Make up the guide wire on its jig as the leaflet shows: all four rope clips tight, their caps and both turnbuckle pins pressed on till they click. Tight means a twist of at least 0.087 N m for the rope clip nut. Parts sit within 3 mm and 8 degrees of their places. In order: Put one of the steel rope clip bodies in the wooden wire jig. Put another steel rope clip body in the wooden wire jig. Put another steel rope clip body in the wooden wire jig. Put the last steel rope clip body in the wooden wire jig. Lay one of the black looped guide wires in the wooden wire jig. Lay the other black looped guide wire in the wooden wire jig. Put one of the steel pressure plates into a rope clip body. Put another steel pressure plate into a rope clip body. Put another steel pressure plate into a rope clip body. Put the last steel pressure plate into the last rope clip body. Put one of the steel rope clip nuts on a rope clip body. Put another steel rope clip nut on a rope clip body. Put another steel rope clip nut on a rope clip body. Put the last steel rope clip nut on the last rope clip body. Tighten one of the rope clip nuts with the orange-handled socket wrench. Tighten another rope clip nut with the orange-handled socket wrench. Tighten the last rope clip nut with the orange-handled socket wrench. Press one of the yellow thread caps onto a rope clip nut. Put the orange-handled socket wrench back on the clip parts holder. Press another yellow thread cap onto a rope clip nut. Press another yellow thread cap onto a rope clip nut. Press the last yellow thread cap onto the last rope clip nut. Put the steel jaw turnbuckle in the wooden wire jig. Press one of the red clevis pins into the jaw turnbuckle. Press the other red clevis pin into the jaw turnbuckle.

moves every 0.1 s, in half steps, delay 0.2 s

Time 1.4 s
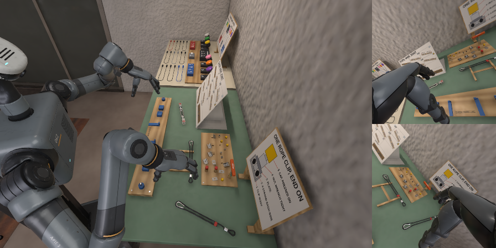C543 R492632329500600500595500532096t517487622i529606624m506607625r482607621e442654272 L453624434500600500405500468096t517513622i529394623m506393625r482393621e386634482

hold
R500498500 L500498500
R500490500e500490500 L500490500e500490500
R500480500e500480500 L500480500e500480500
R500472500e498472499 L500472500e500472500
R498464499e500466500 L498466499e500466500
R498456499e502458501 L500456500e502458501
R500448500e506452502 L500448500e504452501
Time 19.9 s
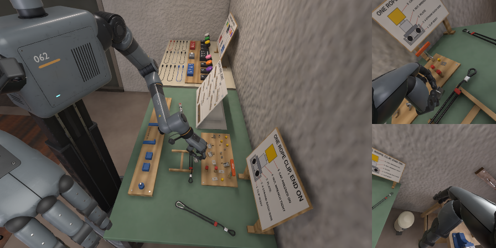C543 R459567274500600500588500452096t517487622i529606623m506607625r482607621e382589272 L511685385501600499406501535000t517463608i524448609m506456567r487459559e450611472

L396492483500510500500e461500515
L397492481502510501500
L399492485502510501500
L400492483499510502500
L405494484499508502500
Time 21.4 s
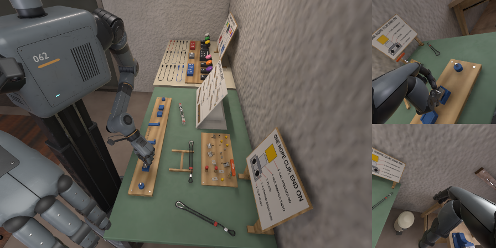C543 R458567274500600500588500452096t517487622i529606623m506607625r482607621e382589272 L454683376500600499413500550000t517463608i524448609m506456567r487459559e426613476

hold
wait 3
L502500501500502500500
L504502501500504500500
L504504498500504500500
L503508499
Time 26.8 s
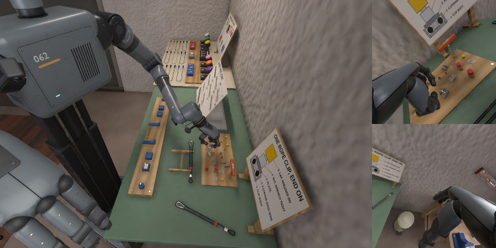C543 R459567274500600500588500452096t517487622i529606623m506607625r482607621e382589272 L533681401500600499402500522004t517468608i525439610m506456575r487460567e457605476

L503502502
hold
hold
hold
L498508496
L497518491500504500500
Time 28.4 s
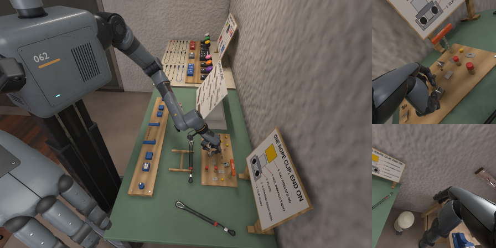C543 R459567274500600500588500452096t517487622i529606623m506607625r482607621e382589272 L535691399500600499403500524004t517468608i525439610m506456575r487460567e458609470

hold
hold
Lt500497500i500504500
Lt500495500i499506500
hold
Lt500496499i499506499
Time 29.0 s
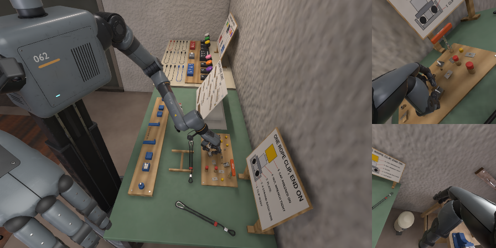C543 R459567274500600500588500452096t517487622i529606623m506607625r482607621e382589272 L535692399500600499403500524002t517467608i525441610m506456575r487460567e458609470

Lt500497499i500505499
Lt500497500
Lt500501499i500501499
Lt501498499i500503498m500500498r500500498
Lt501498498m500500497r500500497
Lt501497499
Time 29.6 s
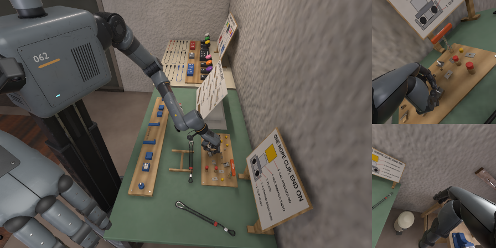C543 R458567274500600500588500452096t517487622i529606623m506607625r482607621e382589272 L535692399500600499403500524000t517463608i524448609m506456575r487460567e458609470

Lm500500497r500500497
L498498499m500500497r500500497
L496488499i500503498m500500497
L491478499
L471474497500502500500m500500498r500499498
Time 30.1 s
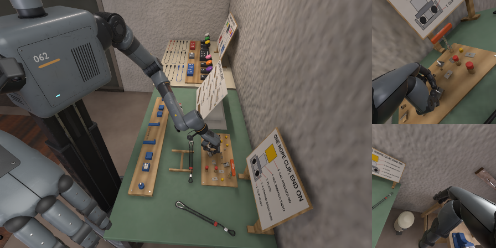C543 R459567274500600500588500452096t517487622i529606623m506607625r482607621e382589272 L535691399500600499403500524000t518463608i524448609m506456570r487460562e458609471

L446478497500506500500
L424484494500508500500
L406488492500510500500e459492532
L397490491500510500500e454490532
L393492490500510500500e451492530
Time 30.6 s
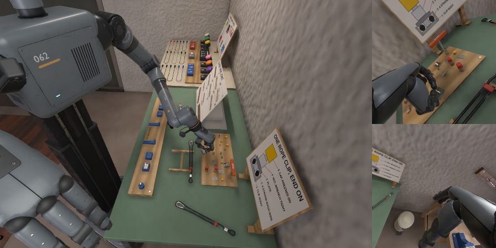C543 R459567274500600500588500452096t517487622i529606623m506607625r482607621e382589272 L524686398500600499404500528000t518463608i524448609m506456568r487459560e453607476

L391492489500512500500
L391494489502512501500
L393492490499512502500
L391492489499512502500
L396494490500510500500e454488515
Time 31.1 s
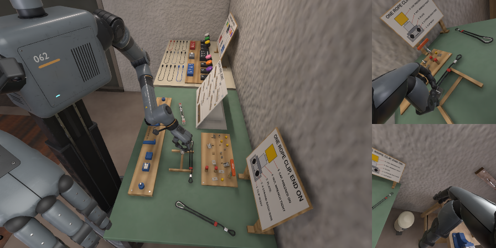C543 R459567274500600500588500452096t517487622i529606623m506607625r482607621e382589272 L492683396500600499408501538000t518463608i524448609m506456568r487459559e436604485

L402494492500510500500e461488512
L412496494500510500500
L424498494502508501500
L437500493501506503500
L448502494499506502500
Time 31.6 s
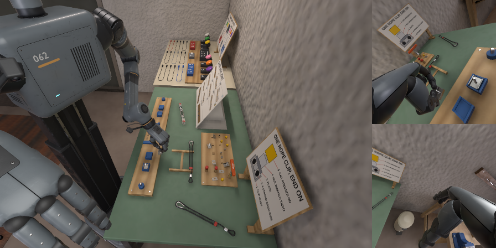C543 R458567274500600500588500452096t517487622i529606623m506607625r482607621e382589272 L466681394501600499412501547000t518463608i524448609m506456568r487459559e424602488

L462508496
L479512498500502500500
L491510499
L497504501
hold
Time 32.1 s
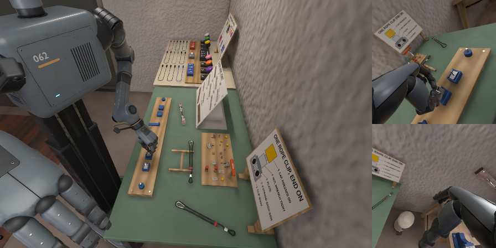C543 R458567274500600500588500452096t517487622i529606623m506607625r482607621e382589272 L456683393500600499413501550000t518463608i524448609m506456568r487459559e420602488

hold
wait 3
L500500500500504500500
L503500499500510500500
L503502499500514500500
L503502499500516500500
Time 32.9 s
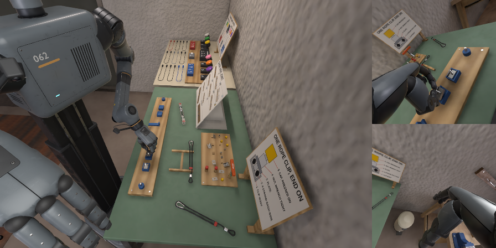C543 R458567274500600500588500452096t517487622i529606623m506607625r482607621e382589272 L455683393500600499414500551000t518463608i524448609m506456568r487459559e420602488

L502504501500512500500
L502506501
L500510500
L498510499
L500506500
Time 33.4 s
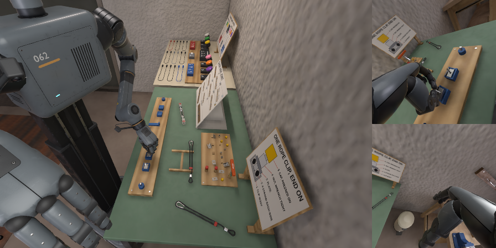C543 R459567274500600500588500452096t517487622i529606623m506607625r482607621e382589272 L456684393500600499420500560000t518463608i524448609m506456568r487459559e424600489

hold
L502502501
hold
L500500500
hold
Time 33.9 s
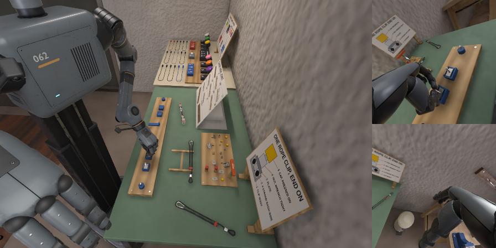C543 R458567274500600500588500452096t517487622i529606623m506607625r482607621e382589272 L456686393500600499420500560000t517463607i524448609m506456568r487459559e424601489

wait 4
Lt500497499i500503499r500499500
Lt500499499i500501499
Lt500501500i500499500r500501500
Lr500501500
Lt500502500i500498500
Lt500503500i500497500
Lt500505500i501493500m500500502r500500502
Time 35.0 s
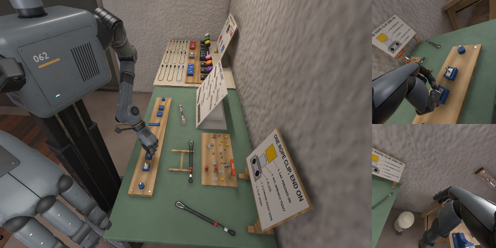C543 R459567274500600500588500452096t517487622i529606623m506607625r482607621e382589272 L456686393500600499420500559000t517464607i524447609m506456568r487459559e424601489

Lt500503500m500500505r500500504
Lm500500506r500500505
Lr500500505
Lm500500503
hold
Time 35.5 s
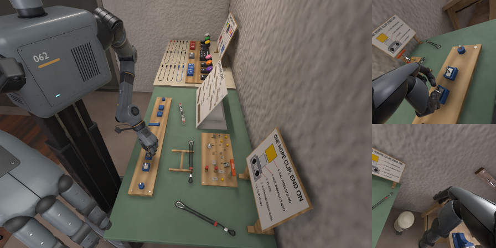C543 R459567274500600500588500452096t517487622i529606623m506607625r482607621e382589272 L456686393500600499420500559004t517468607i525440609m506456573r487459564e424601489

hold
L508482503i500499500
L520466506
L550470515500494500500
L581482523500490500500
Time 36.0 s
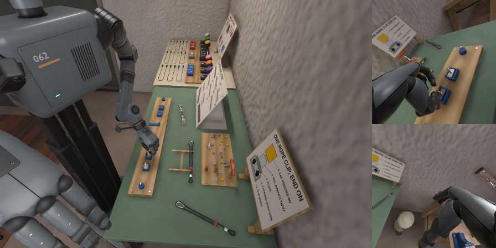C543 R458567274500600500588500452096t517487622i529606623m506607625r482607621e382589272 L458682393500600499420500559004t517468607i525439609m506456575r487459566e425599490

L599492528500488500500
L608496530500488500500e552488506
L610498531500486500500e554488503
L610498531500486500500e549490499
L607500531500486500500e546494497
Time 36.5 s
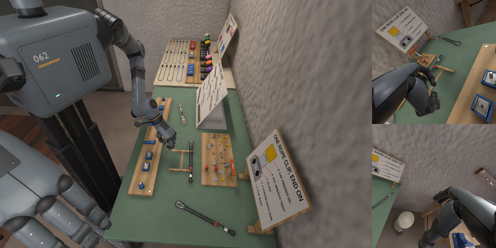C543 R459567274500600500588500452096t517487622i529606623m506607625r482607621e382589272 L484680400500600499414500550004t517468607i525439609m506456575r487459566e437596492

L608498532501486498500e545494494
L608498532501486498500e546494490
L607500531498486499500e547494488
L604500529498486499500
L597500527501488498500
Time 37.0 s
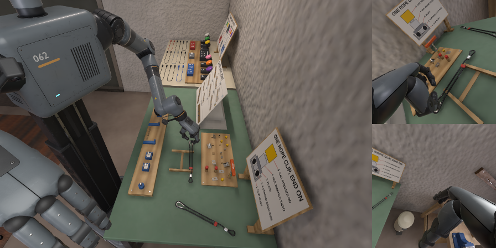C543 R459567274500600500588500452096t517487622i529606623m506607625r482607621e382589272 L513680409500600499408500539004t517468607i525439609m506456575r487459566e449594490

L582500524501490498500
L567504519500490500500
L547506513
L530508509501496498500
L515506506501498498500
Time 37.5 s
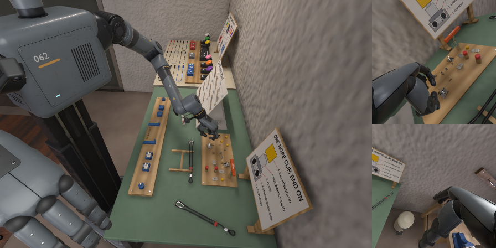C543 R459567274500600500588500452096t517487622i529606623m506607625r482607621e382589272 L534681414500600499405500530004t517468607i525439609m506456575r487459566e458595485

hold
hold
hold
hold
L498510496
L496518492
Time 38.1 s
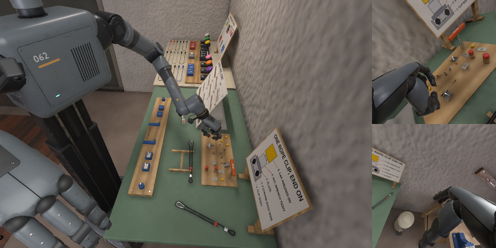C543 R458567274500600500588500452096t517487622i529606623m506607625r482607621e382589272 L536682415500600499404501529004t517468607i525439609m506456575r487459566e459595485

L494522491500502500500
L497520493
L498520496
L498522499
L500522500
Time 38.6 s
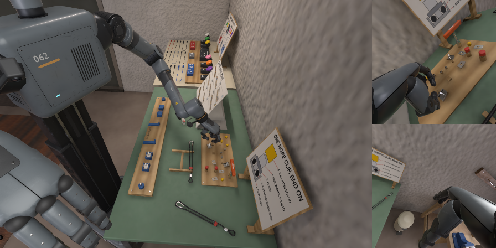C543 R459567274500600500588500452096t517487622i529606623m506607625r482607621e382589272 L535686413500600499405501530004t517468607i525439609m506456575r487459566e458599482

L500518500
L500514500
L500510500
L500506500
hold
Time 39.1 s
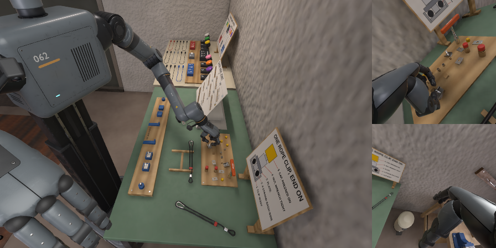C543 R459567274500600500588500452096t517487622i529606623m506607625r482607621e382589272 L535692413500600499405501530004t517468607i525439609m506456575r487459566e457602479

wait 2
Lt500495500i500505500
hold
Li500505500
Lt500497500i500505500
Li500505500
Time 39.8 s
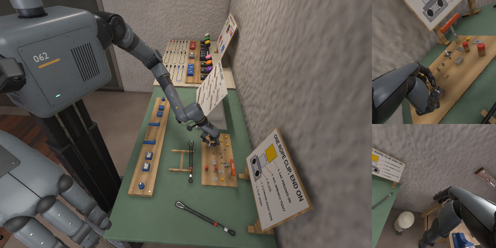C543 R459567274500600500588500452096t517487622i529606623m506607625r482607621e382589272 L535692413500600499405501530000t517464607i525443609m506456575r487459566e457602479

Lt500497500i500505500
Lt500499500i500501500
Lt501499499i500502498m500500499
Lt501498498i500503497m500500497r500500497
Lt501497498i500504497
Lm500500497r500500497
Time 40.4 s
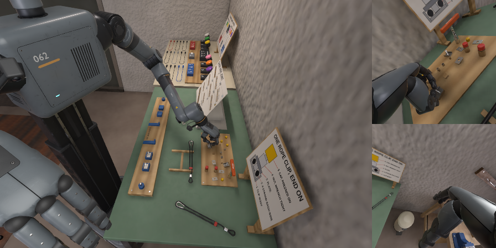C543 R458567274500600500588500452096t517487622i529606623m506607625r482607621e382589272 L535692413500600499405501530000t517463608i524447609m506456574r487459566e457602479

Li500504499m500500497r500500497
Lm500500497
hold
Li500503498m500500497r500499498
L499494502
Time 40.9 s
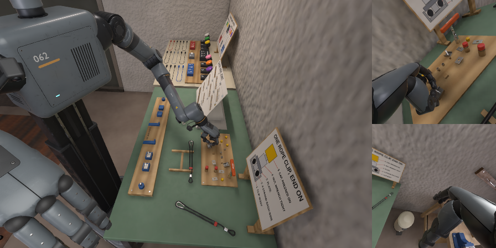C543 R458567274500600500588500452096t517487622i529606623m506607625r482607621e382589272 L535692413500600499405501530000t517463608i524448609m506456569r487459561e457602479

L496482502
L486476510500502500500e499478523
L472478524e486470534
L453482541500504500500
L438486552500504500500
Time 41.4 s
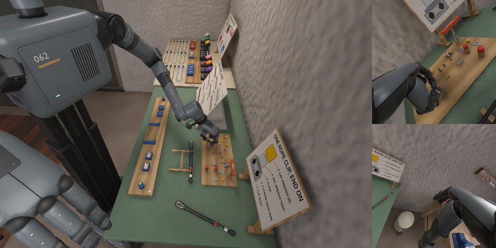C543 R459567274500600500588500452096t517487622i529606623m506607625r482607621e382589272 L533688415500600500405501531000t517463608i524448609m506456567r487458560e456598484

L428490560500506500500
L422492565500508500500
L419494566500508500500
L418494568500506500500
L418494568499506502500e427454533
